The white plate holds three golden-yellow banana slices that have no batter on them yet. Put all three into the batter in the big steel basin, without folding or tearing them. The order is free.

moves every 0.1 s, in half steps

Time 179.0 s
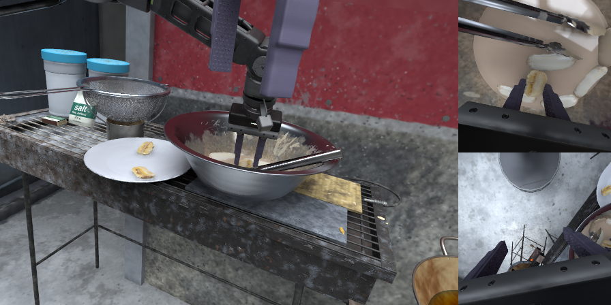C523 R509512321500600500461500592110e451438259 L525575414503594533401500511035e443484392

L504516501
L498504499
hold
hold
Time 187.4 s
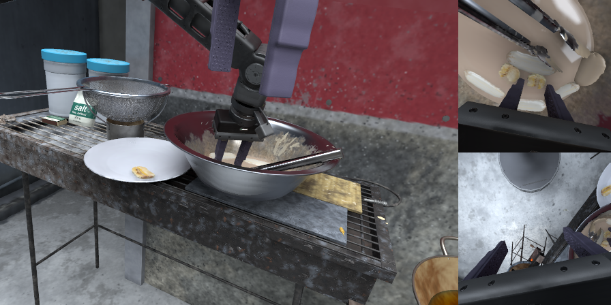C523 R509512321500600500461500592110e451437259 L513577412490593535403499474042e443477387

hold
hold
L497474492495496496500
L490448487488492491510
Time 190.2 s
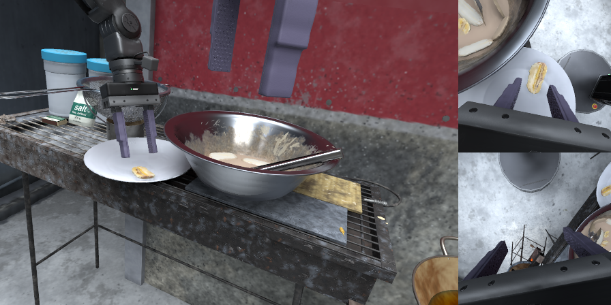C523 R509512321500600500461500592110e451437259 L464571397525593472424501435052e394449387

L509538482501504498497e511522526
L508530486502502501496e510520523
L506522491
L502510494
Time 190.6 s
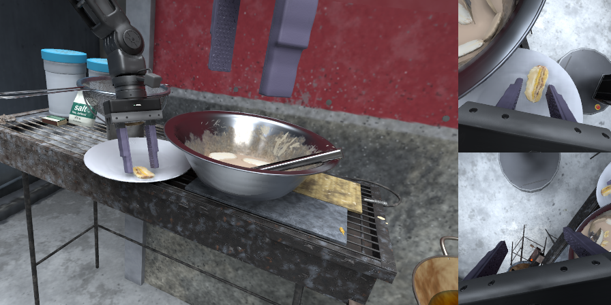C523 R509512321500600500461500592110e451437259 L466578395525593472423502437048e396453392

L500502496500500500497
L499500497
L498500499500500500497
hold
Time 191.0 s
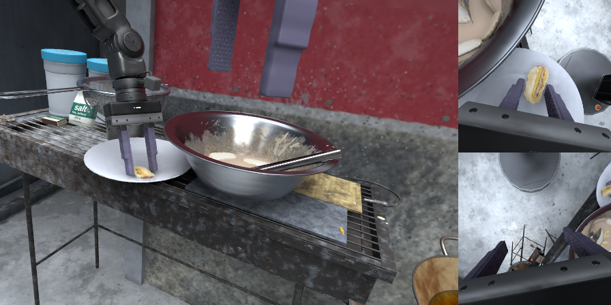C523 R509512321500600500461500592110e451437259 L466579394525593472423501437042e396453392

L499500497501500498497
hold
L499498497500500500497
hold
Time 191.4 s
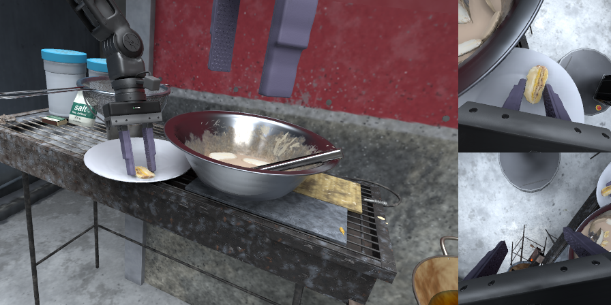C523 R509512321500600500461500592110e451437259 L466579394525593472423502437036e396453392

L499498497500500500497
hold
hold
hold
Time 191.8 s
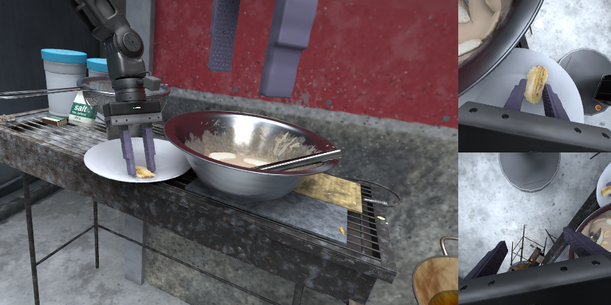C523 R509512321500600500461500592110e451437259 L466579394525593472423502437033e396453392

L496476500504502501500
L489450500507504505500
L486426492509504506500
L485410488509502506500
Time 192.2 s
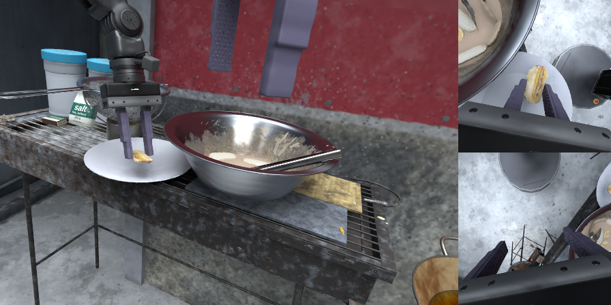C523 R509512321500600500461500592110e451437259 L464567394522595476421503439033e394447384

L491402486507502505500
L504400489507502505500
L528412500504502506500
L551428512502502505500
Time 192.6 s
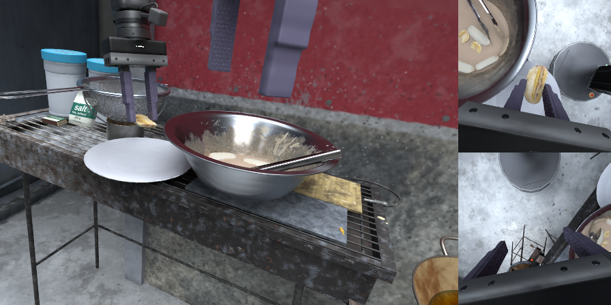C523 R509512321500600500461500592110e452437259 L468547393518596480420502440033e389440372

L562456518
L557480518501500503500
L534494511
hold
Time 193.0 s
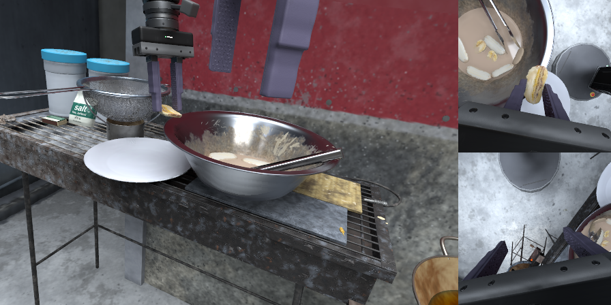C523 R509512321500600500461500592110e451437259 L478543397516597481420501440033e395444379

hold
hold
L524504505
L549510513500502500500
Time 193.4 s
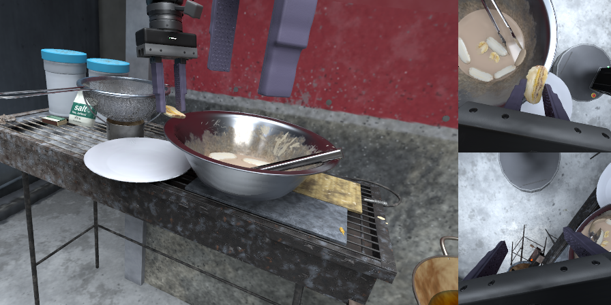C523 R508512321500600500461500592110e451437259 L481544398516597481420501440033e396445380

L570516519
L583522524503502499500e563552553
L591528525
L590532527
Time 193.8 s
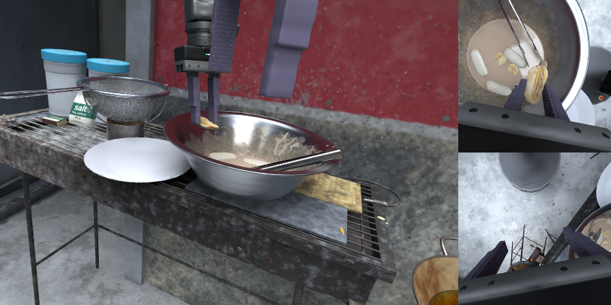C523 R509512321500600500461500592110e451438259 L500549404515597481419501441033e410456391

L591536525
L590540523
L590542518501502498500
L589546514
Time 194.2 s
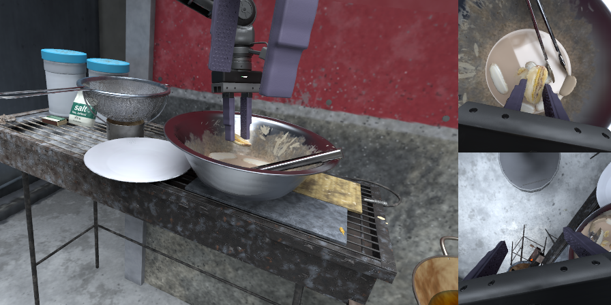C523 R509512321500600500461500592110e451438259 L517557409515597480419501442033e429471396

L587550504503500497500
L582554498503500497500
L569556493503502497500
L551558490
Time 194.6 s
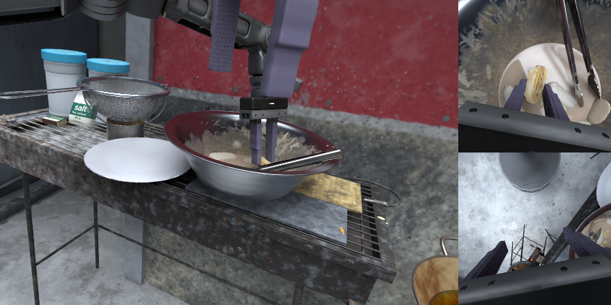C523 R509512321500600500461500592110e451438259 L536571409515597481418502443033e446490392

L529548492
L512536496501500498509
L503516499
hold
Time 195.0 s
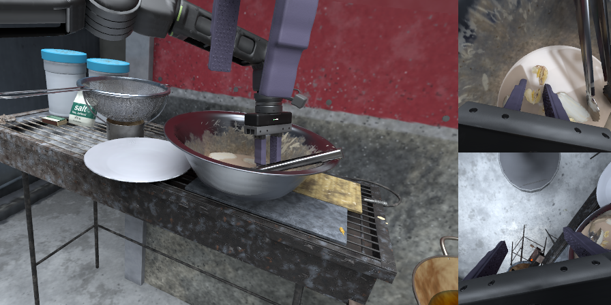C523 R509512321500600500461500592110e451437259 L539578408516597481418502443033e451497389

L498498499
hold
hold
hold
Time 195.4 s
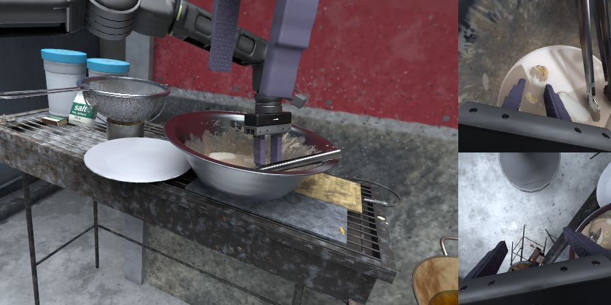C523 R509512321500600500461500592110e451438259 L539578408516597482418502443041e451497389

hold
hold
hold
L496478499
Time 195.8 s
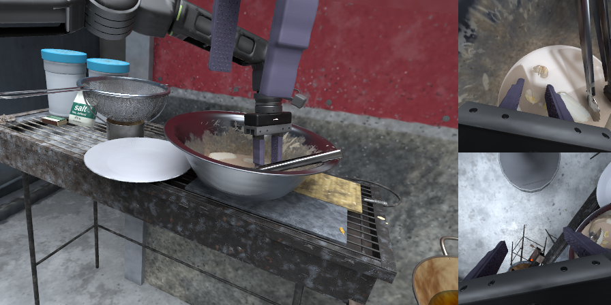C523 R509512321500600500461500592110e451438259 L539578408516597482418502443042e451497389

L492458499500500500540
L480436496500500500540
L469422492500500500540e464438516
L459414484500500500540e451428515
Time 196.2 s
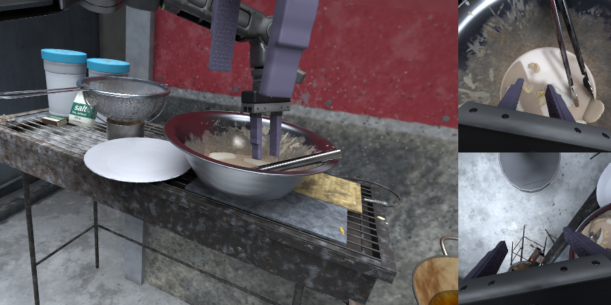C523 R509512321500600500461500592110e451437259 L534563407516597482418503443049e445487391

L453414477500500500540e447426509
L449416471500500500540e445428502
L447418471499500502540e446432496
L449422471499500502538e451442494
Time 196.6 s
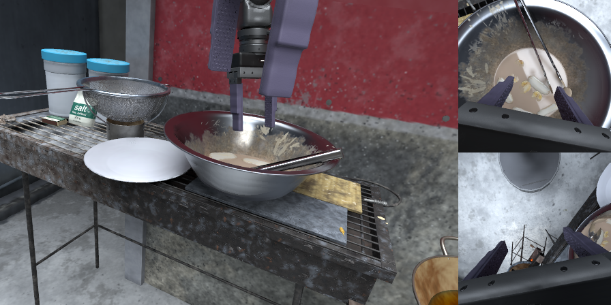C523 R509512321500600500461500592110e451437259 L525547403516597482418503442081e432470392

L453428473
L463446479
L474462483
L487480490
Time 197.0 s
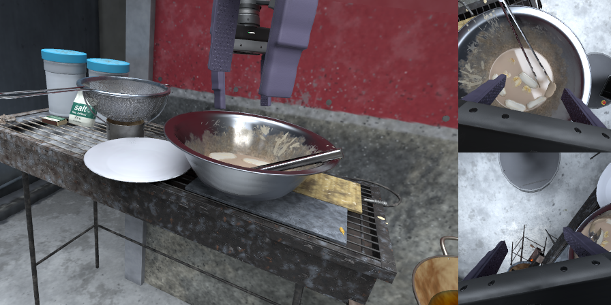C523 R509512321500600500461500592110e451437259 L516535398516597482418503442110e424460390

hold
hold
hold
hold
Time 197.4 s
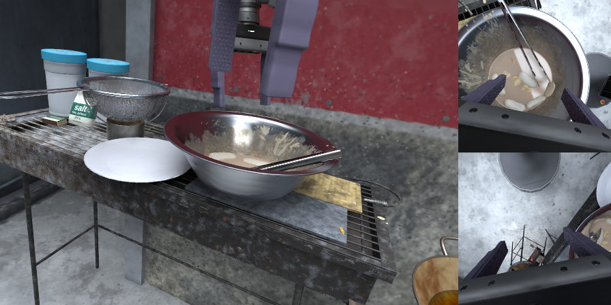C523 R509512321500600500461500592110e451437259 L516535398516597482418502442110e424460390

hold
hold
hold
hold
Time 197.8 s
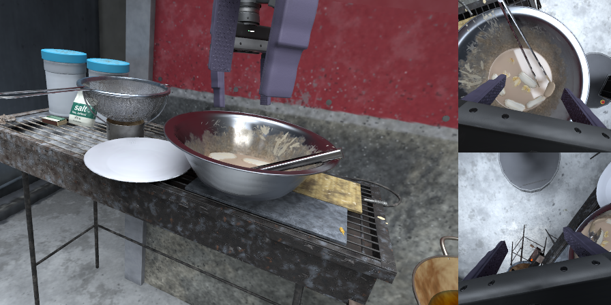C523 R509512321500600500461500592110e451437259 L516535398516597482418502442110e424460390

hold
hold
hold
hold
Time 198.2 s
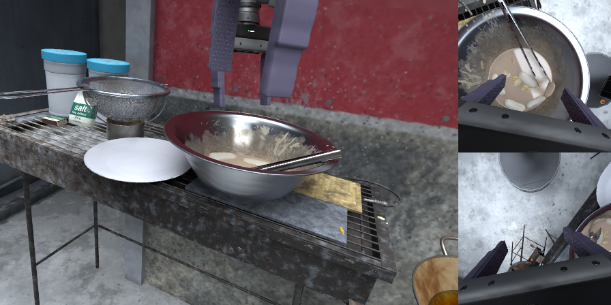C523 R509512321500600500461500592110e451437259 L516535398516597482418502442110e424460390

done
